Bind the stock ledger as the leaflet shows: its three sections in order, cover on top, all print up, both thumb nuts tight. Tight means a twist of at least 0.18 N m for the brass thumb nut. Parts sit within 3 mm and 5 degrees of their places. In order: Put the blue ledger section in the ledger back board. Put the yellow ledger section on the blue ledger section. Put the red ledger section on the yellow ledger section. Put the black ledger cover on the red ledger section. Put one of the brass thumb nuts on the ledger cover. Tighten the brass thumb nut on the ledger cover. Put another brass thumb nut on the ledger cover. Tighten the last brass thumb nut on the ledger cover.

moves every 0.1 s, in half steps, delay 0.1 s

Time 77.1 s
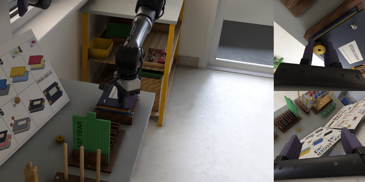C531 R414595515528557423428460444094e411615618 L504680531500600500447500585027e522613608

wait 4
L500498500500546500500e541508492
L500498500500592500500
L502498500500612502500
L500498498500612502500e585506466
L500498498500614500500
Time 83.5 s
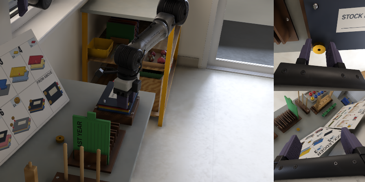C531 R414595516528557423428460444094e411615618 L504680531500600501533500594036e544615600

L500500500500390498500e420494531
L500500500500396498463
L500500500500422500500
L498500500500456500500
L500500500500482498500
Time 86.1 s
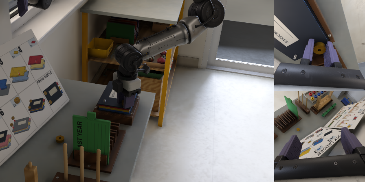C531 R414595515528557423428460444094e411615618 L504681531500600500554500416026e570607571

L500500498500614500500
L500500498500614500500
L500500498500612500500
L500500498500612500500
L500500498500612500500
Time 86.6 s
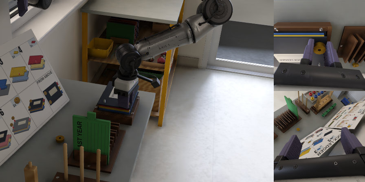C531 R414595515528557423428460444094e411615618 L504681531500600500455500411026e573600557

L500500498500612500500
L500500498500612500500
L500500498500614500500e492468447
L500500498500614500500
L500500498500614500500
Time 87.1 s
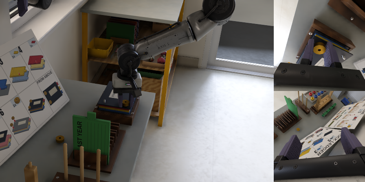C531 R414595515528557423428460444094e411615618 L504681531500600500400500494026e573592544

L498500498500606500510
L498500498500566500500
L498500498500524500500
L498500498500504500500
hold
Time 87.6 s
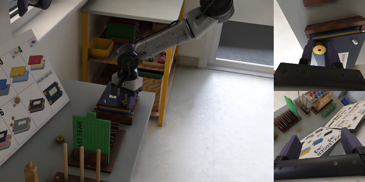C531 R414595515528557423428460444094e411615618 L505681531501600500415500552034e570587536

hold
L498500498500492500500
L498500500500454500500
L500500500498414500500
L500500502498394500500
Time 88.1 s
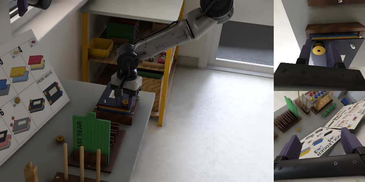C531 R414595515528557423428460444094e411615618 L504681531500600500405500532036e571588537

L500500500500390500500
L500500500500388500500
L500500500500388500500
L500500500500390500500
L498500500500390500500
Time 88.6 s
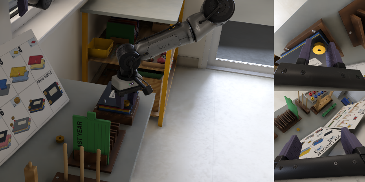C531 R414595515528557423428460444094e411615618 L504681531500600500423500436036e574595549

L500500500498390500500
L500500500498390500500
L500500500500390500500
L498500500500388500500
L500502500500390500500
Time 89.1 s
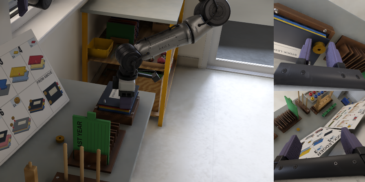C531 R414595515528557423428460444094e411615618 L504681531500600500514500401036e573602562

L500502500500390500500
L500500500500390500500
L498500500500390500500
L498500500500388500500e467520553
L500500500500390498500
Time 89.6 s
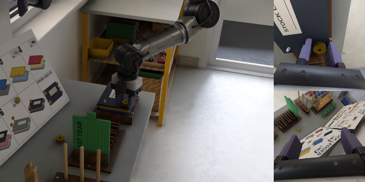C531 R414595515528557423428460444094e411615618 L504681531500600500592501461036e567609577

L500500500500390498500
L500500502500390500500
L500500500500388500500
L500500500500390500500
L498500500498390500500e440510548
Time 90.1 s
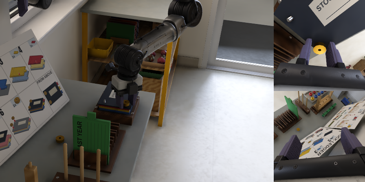C531 R414595515528557423428460444094e411615618 L505681531500600501581500559036e554614592

L498500500500390498500
L500500498500390498500
L498500498500390500500
L500500500500390500500e423494533
L500500500500396498463
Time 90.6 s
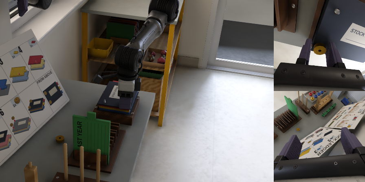C531 R414595515528557423428460444094e411615618 L504681531499600501492499600036e535615604

L500498500500424498500
L498500500500456500500
L502500500498482500500
hold
hold
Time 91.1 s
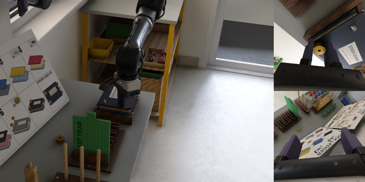C531 R414595515528557423428460444094e411615618 L504681531499600500446500584027e522614608

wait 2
L500500500500546498500e541506490
L500500498500592498500
L504500499500612500500
L502500500500614500500e585506466
L500500498500614500500
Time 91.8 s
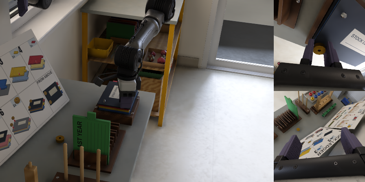C531 R414595515528557423428460444094e411615618 L504681531500600500496500600027e534615604

L502500498500614500500
L502500498500614500500
L502500498500614500500e571490446
L500500498500614500500
L500500498500614500500
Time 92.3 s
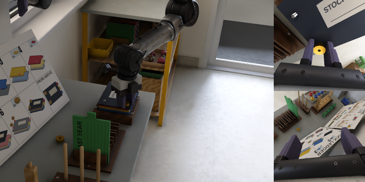C531 R414595516528557423428460444094e411615618 L504681531500600500584500554027e554614592

L500500498500616500500
L500500498500616500500
L500500498500614500500
L500500498500614500500
L500500498500614500500
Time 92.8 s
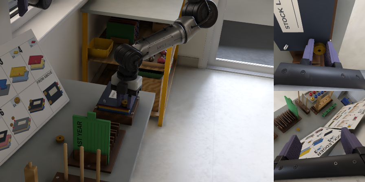C531 R414595515528557423428460444094e411615618 L504681531500600500589500454027e566609577

L500500500500614500500
L500500500500612500500
L500500500500614500500e517470440
L500500500500614500500
L500500500500612500500
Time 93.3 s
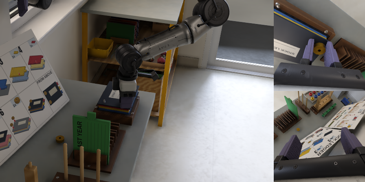C531 R414595515528557423428460444094e411615618 L504681531500600500505500400026e572602562

L500500500500612500500
L500500500500612500500
L500500500500614500500
L500500502500614500500
L500500502500612500500
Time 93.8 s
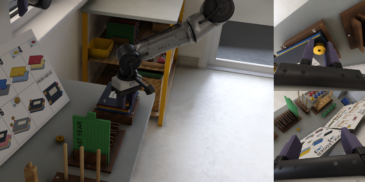C531 R414595515528557423428460444094e411615618 L504681530500600500416500445026e573595549

L500500502500612500500
L500500502500614500500
L500500500500606500510
L500500500500566500500
L500500500500524500500
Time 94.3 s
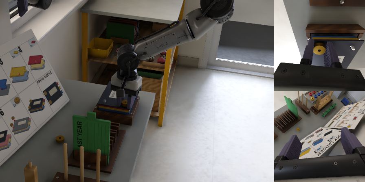C531 R414595515528557423428460444094e411615618 L504681531500600500410500543026e571588537

hold
L500500500500492500500
L500500500500456500500
L500500500500416500500
L500500502500396500500
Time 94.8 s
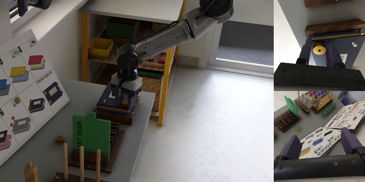C531 R414595515528557423428460444094e411615618 L504681530500600500409500541036e571588537

L500500500500392500500
L500500500500392500500
L500500500500392500500
L500500500500392500500
L500500500498394500500
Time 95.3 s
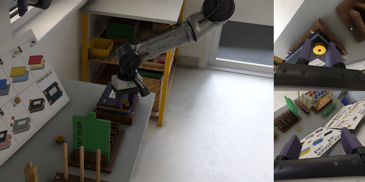C531 R414595515528557423428460444094e411615618 L504681531500600501415500447036e573595549

L500500500500394498500
L500500500500392500500
L498502498500392500500
L498502500500392500500
L500500500500392500500e488522545
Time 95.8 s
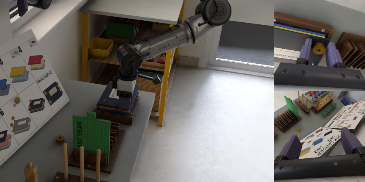C531 R414595515528557423428460444094e411615618 L504681530500600500497500400036e573602561

L500500500500392500500
L500500500500394498500
L498500502500394500500
L500500502500394500500
L502500500500394500500
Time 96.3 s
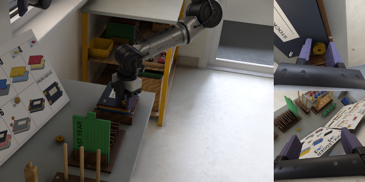C531 R414595515528557423428460444094e411615618 L504681531500600500582500443036e568608575

L500500498500394500500
L498500500500392498500
L498500500500392498500
L498500500500402500463e456512545
L500500500
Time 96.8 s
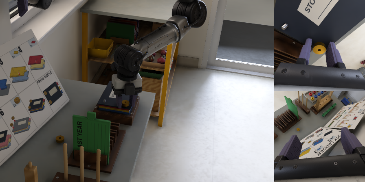C531 R414595515528557423428460444094e411615618 L504681531500600500592500538036e556614590

L502500500498494498500
L502500498498510498500
hold
hold
hold
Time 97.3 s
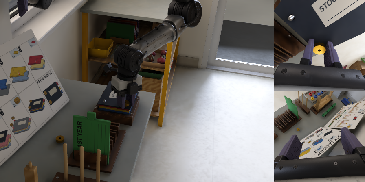C531 R414595516528557423428460444094e411615618 L504681531500600500583500555027e554614592

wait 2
L500500500500544500500
L500500498500588500500
L500500500500608500500
L500500500500608500500
L500500500500608500500
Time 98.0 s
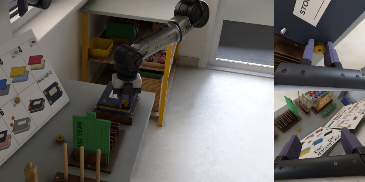C531 R414595515528557423428460444094e411615618 L504681531500600500600500507027e561612585

L500500500500608500500
L500500500500608500500
L502500500500602500500
L502500500500578500500
L502500500500552500500
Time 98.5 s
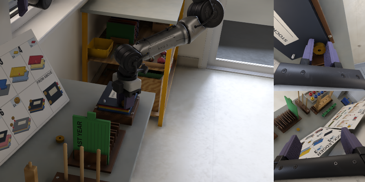C531 R414595515528557423428460444094e411615618 L504681531500600500561500421027e570607571

L500500500500538500500
L500500500500496500500
hold
hold
hold
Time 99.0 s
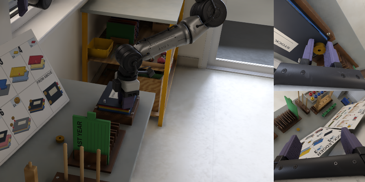C531 R414595515528557423428460444094e411615618 L504681531500600500545500411027e571605568

hold
L500500500500508500500
L500500500500518500500
L500500500500522500500
L500500500500520500500
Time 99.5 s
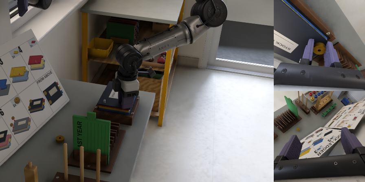C531 R414595515528557423428460444094e411615618 L504681531500600500538500407027e571605567

L500500500500512500500
hold
L500500500500502500500
hold
L500500500500508500500
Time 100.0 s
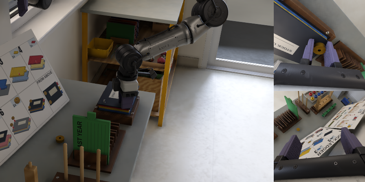C531 R414595515528557423428460444094e411615618 L504681531500600500531500405027e572604566

L500500500500542500500
L500500500500580500500
L500500500500600500500
L500500500500598500515
L500500500498562500500
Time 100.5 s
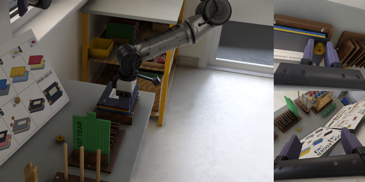C531 R414595515528557423428460444094e411615618 L504681531499600500474500404027e573601559

L500500500500524500500
hold
hold
hold
L500496500498496500500
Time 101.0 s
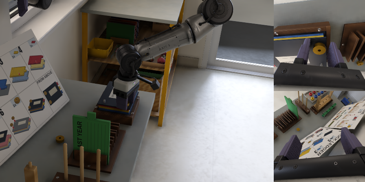C531 R414595515528557423428460444094e411615618 L504681531499600500456500410042e573599556

L500480500498484500500
L496464499500468500506
L479452486502448500500
L458450469502432500500
L434462452500426500500
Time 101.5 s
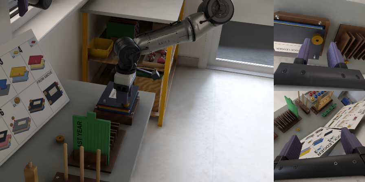C531 R414595516528557423428460444094e411615618 L501673529499600500484500401042e574600557

L417478440500428500500
L408488436500430500500
L408492434500430498500
L408494436500428498500
L408498436500428500500
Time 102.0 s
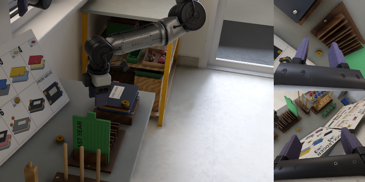C531 R414595515528557423428460444094e411615618 L479668512500600500549500413048e551605554

L408502434498430500500
L412504435498430500500
L422508444498430500500
L439514457500434500500
L465518474500450500500
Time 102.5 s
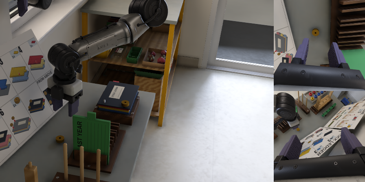C531 R414595515528557423428460444094e411615618 L456670497500600500592500461048e518600548

L488516488498466500500
L502510498498482500500
hold
hold
L500500498
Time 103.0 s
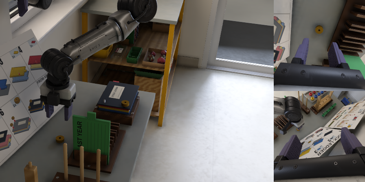C531 R414595515528557423428460444094e411615618 L453672495500600500598500482048e509596547

L500500500500500500500
hold
R500510500e500510500 L500508500e503508495
R500524500e500524500 L500526500e503522495
R500540500e500538502 L502542500e499536496
R500550500e503542506 L498550500e494538499
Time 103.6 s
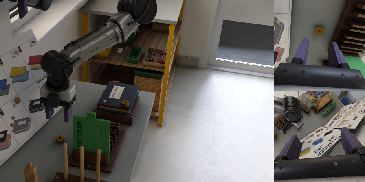C531 R414597515528557423428460444094e411617618 L453675494500600500598500482048e509598546

R500552500e503542507 L498550500e494540499
R500546500e501542504 L500544500e498540500
R500540500e500542500 L502540500e502542500
R500538500e500542500 L502540500e502542500
R500534500e499542496 L500536500e504544501
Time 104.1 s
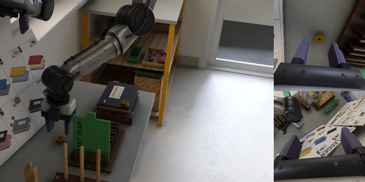C531 R414610515528557423428460444094e411628619 L453687494500600500598500482048e508609546

R500522500e497536493 L500522500e509540502
R500506500
hold
hold
hold
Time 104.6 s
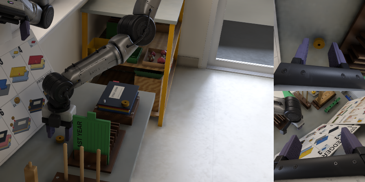C531 R414615515528557423428460444094e411635617 L453692494500600500598500482048e509616546

hold
L498510500500500500496
L498518500
L498518500
L500516500
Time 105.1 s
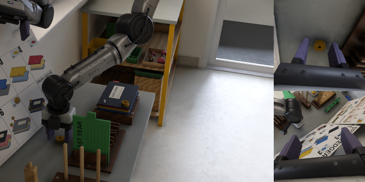C531 R414615515528557423428460444094e411635618 L453695495500600500598500482044e508615546

hold
hold
hold
L500502500500500500460
L500502500500500500460
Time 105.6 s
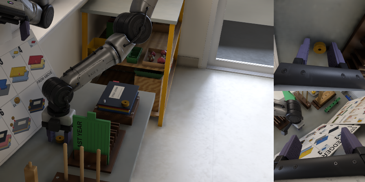C531 R414615515528557423428460444094e411635618 L453696494500600500598500482040e506615546

L500502500500500500465
L500500500
hold
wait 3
L500484500500494500500
L500464500500488500500
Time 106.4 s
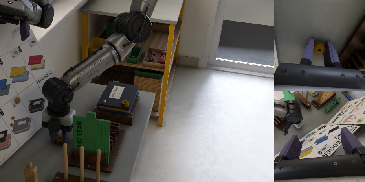C531 R414615515528557423428460444094e411635618 L453696495500600500598500482026e506615546

L500440500500482500500
L502424502500474498500
L505410507500464500500
L516412517500456500500
L535434542500442500500
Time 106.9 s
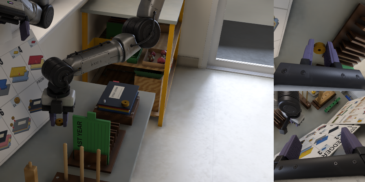C531 R414615515528557423428460444094e411635618 L454677496500600500600500507026e514619549

L553462565502428500500
L564482579502422500500e545548589
L566492581502420498500e541542596
L564498579500422498500
L564502581500422500500
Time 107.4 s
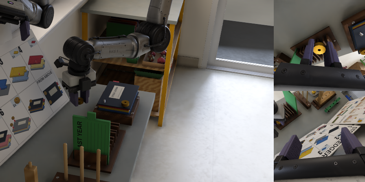C531 R414615515529557423428460444094e411635618 L468669513500600500575500567026e525631568

L564506581502420500500
L564508577502422500500
L551514564500428498500e506504597
L535518546500436498500
L519518523500452500500
